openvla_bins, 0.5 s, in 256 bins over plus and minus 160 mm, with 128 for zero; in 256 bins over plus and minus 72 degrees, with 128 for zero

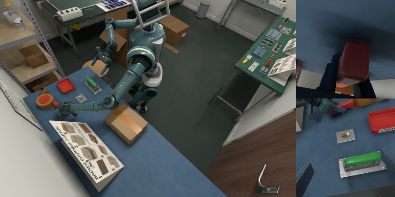R -390 -229 1092, -60 78 17, -71 -62 32, 110. L -662 72 1078, -67 4 74, -55 65 -52, 22. Base. Camera 1019, 11 -56 -82

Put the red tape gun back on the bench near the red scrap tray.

128 128 128 128 128 128 255 129 127 128 128 127 128 0 128 128 128
